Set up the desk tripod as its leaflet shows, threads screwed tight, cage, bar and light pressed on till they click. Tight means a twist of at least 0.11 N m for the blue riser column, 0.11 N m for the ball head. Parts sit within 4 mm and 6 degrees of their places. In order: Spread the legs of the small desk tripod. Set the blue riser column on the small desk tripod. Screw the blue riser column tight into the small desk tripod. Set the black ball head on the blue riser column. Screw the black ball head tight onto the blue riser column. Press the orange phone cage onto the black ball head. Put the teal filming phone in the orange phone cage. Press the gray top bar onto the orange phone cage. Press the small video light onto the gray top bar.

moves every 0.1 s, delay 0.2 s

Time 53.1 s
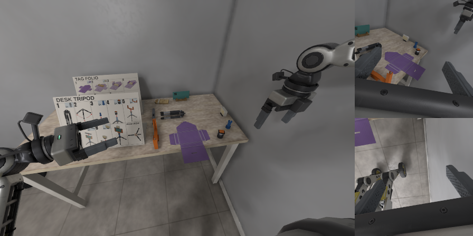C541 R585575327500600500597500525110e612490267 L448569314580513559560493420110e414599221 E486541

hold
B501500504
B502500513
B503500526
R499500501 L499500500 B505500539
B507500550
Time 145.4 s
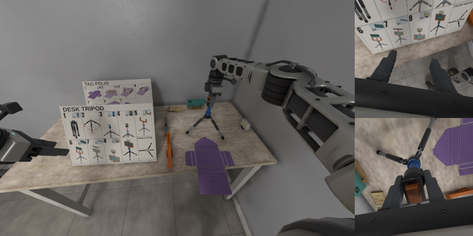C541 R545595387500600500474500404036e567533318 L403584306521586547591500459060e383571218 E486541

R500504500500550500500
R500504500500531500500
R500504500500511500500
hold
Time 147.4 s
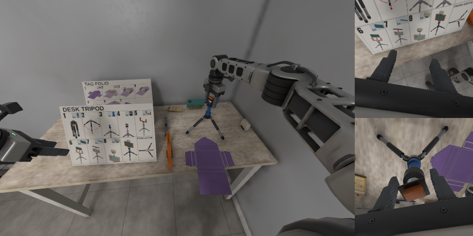C541 R545594387500600500568500427057e568534318 L403584306521586546591500459060e383571217 E486541

R499499500500448500500
R500500500500448500500
R501500500500448500500
R500500500500448500500
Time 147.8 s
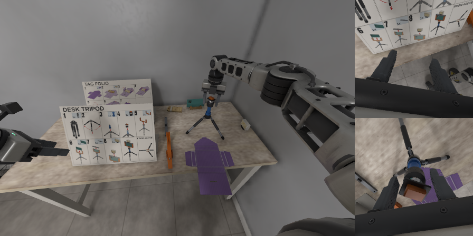C541 R545595387500600500599500487057e567534318 L403584306521586547591500459060e383571217 E486541

R500501500500448500500e500498501
R500501500500448500500
R500499501500448500500
R500499500500448500500
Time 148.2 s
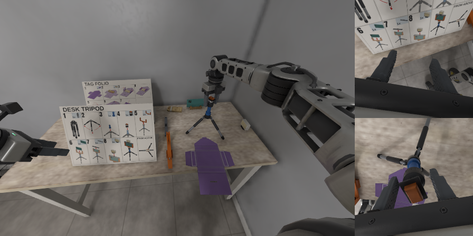C541 R545594387500600500573500568057e568533318 L403584306521586546591500459060e383571218 E486541

R500500500500448500500
R500501500500448500500e500497500
R500501500500448500500
R500499500500448500500
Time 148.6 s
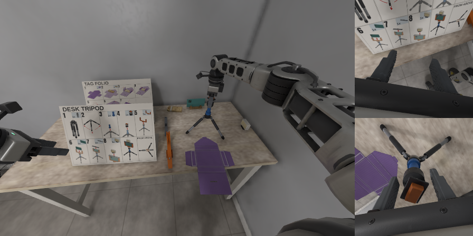C541 R545595387500600500504500600057e568534318 L403584306521586546591500459060e383571217 E486541

R500500500500452500500
R500500500500470500500
R500501500500489500500
R500500500
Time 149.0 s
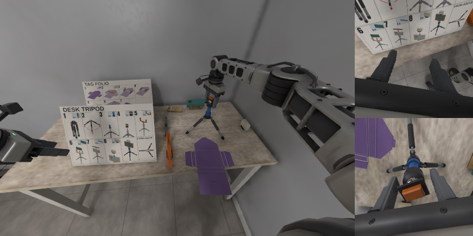C541 R545595387500600500443500582057e568534318 L403584306521586546591500459060e383571217 E486541

hold
R500500500500500500475
hold
hold
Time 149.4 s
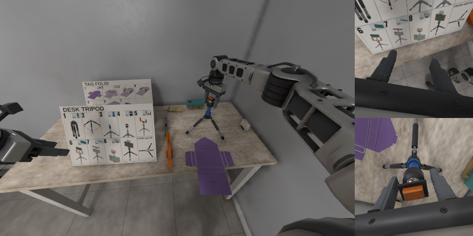C541 R545595387500600500441500581038e568534318 L403584306521586546591500459060e383571217 E486541

hold
R500500500500504500500
R500501500500522500500
R500502500500542500490
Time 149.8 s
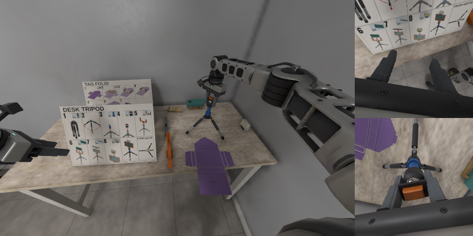C541 R545595387500600500443500582037e568534318 L403584306521586547591500459060e383571217 E486541

R500503500500550500500
R500503500500552500500e500498500
R500504500500552500500
R500504500500552500500
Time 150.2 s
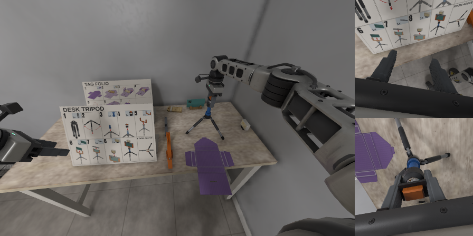C541 R545595387500600501518499598037e568535318 L403585306521586547591500459060e384572217 E486541

R500504500500552500500
R500504500500552500500
R500504500500552500500
R500504500500552500500e498499502
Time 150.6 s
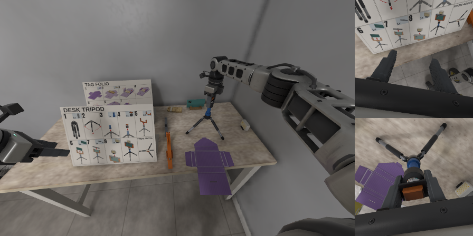C541 R545596387500600501576500565037e568535318 L403585306521586547591500459060e384572217 E486541

R500504501500552500500e497498502
R500504501500552500500e497500502
R500504500500553500500e500501501
R500504500500553500500
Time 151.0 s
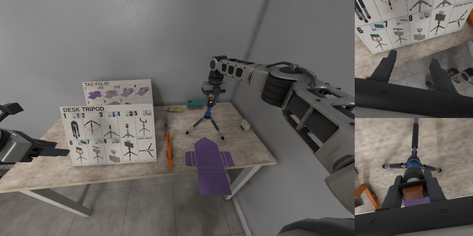C541 R545594387500600500598500482037e567533319 L403584306521586547591500459060e383571218 E486541

R500504500500552500500
R500504500500552500500
R500504501500552501500
R500504501500552501500e500499500
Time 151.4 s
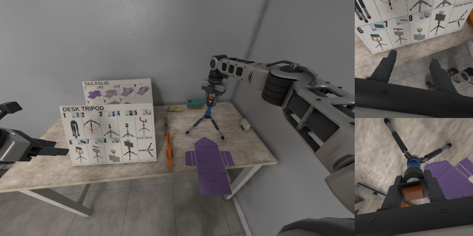C541 R545594387500600500564500424037e567533318 L403584306521586547591500459060e383571218 E486541

R500504500500552500500
R500504500500552500500
R500504500500552500500
R500504500500552500500
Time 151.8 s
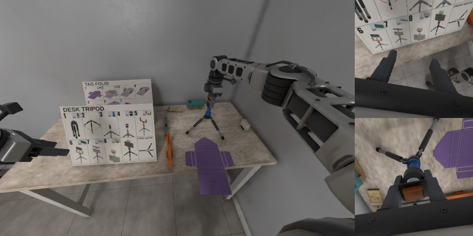C541 R545595387500600500482500402037e567533318 L403584306521586547591500459060e383571218 E486541

R500504500500552500500
R500504500500549500500e500498501
R500504500500531500500
R500504500500511500500
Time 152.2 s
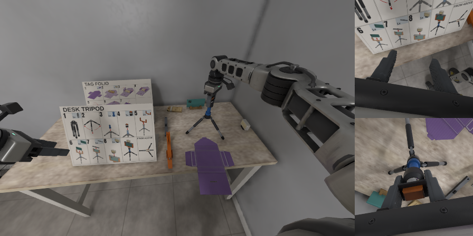C541 R545595387500600500421500438037e567533318 L403584306521586547591500459060e383571218 E486541

hold
hold
R500504500500500500519
R500503500
R500501500
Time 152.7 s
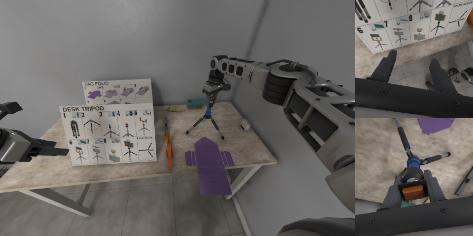C541 R545595387500600500419500442037e567533318 L403584306521586547591500459060e383571218 E486541

R500498501501496500500
R500498500501478500500
R500499500500458500500
R500499500499449500500
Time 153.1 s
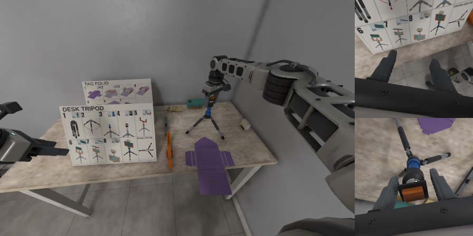C541 R545595387500600501423500437056e568533318 L403584306521586547591500459060e383571218 E486541

R500499500500448500500
R500500500500448500500
R500500500500448500500e500498499
R499500500500448500500
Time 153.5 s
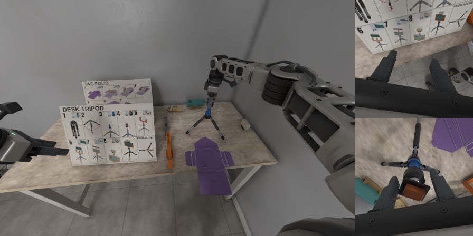C541 R545594387500600500496500400056e568534318 L403584306521586547591500459060e383571218 E486541

R500500500500448500500
R500501500500448500500
R500500500500448500500
R500500500500448500500e499498501
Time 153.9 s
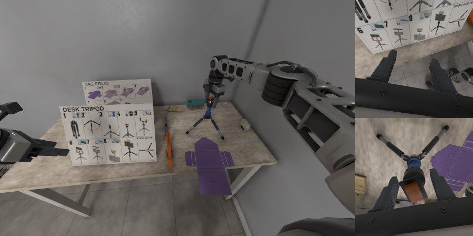C541 R545595387500600500561500420056e567534318 L403584306521586547591500459060e383571217 E486541

R501500500500448500500
R500500500500448500500
R500500500500448500500
R500500500500448500500
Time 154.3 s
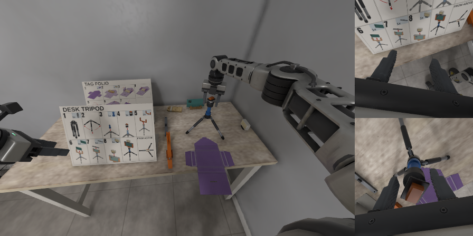C541 R545595387500600500599500487056e567534318 L403584306521586546591500459060e383571217 E486541

R500500500500448499500
R500501500500448499500e500498499
R500500500500448500500
R500500500500448500500
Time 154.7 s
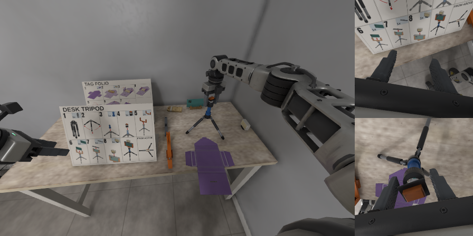C541 R545595387501600500573499568056e567534318 L403584306521586546591500459060e383571217 E486541

R500501500500448500500
R500500500500448500500
R500499500500448500500e501498500
R500500500500448500500
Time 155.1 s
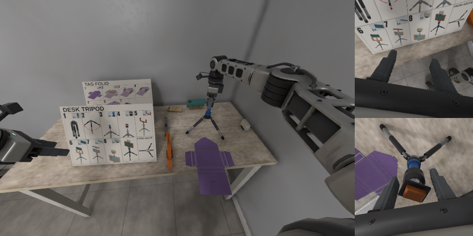C541 R545595387500600500513500599056e568535318 L403584306521586547591500459060e383571217 E486541

R500500500500452500500
R500500500500470500500
R500500500
hold
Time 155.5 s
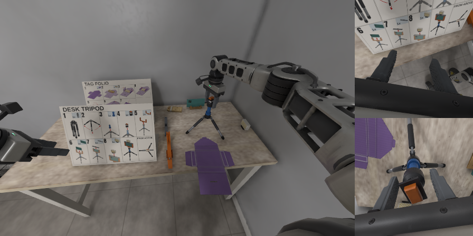C541 R545595387500600500445500583056e568534318 L403584306521586546591500459060e383571217 E486541

R500500500500500500500
hold
hold
R500500500500500500475
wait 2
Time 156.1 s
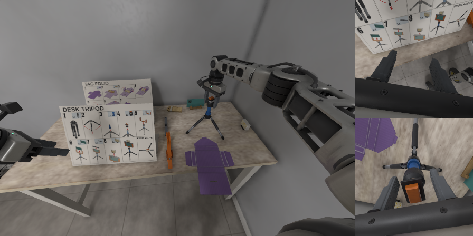C541 R545595387500600501441499581038e568534318 L403584306521586546591500459060e383571217 E486541

hold
R500500500500504500500
R500501500500522500494
R500502500500541500500e499498501
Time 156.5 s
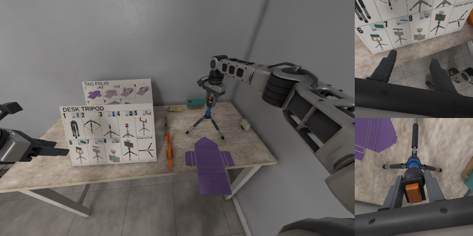C541 R545595387500600501443499582036e568534318 L403584306521586546591500459060e383571217 E486541

R500503500500550500500
R500504500500552500500
R500504500500552500500
R500504500500552500500
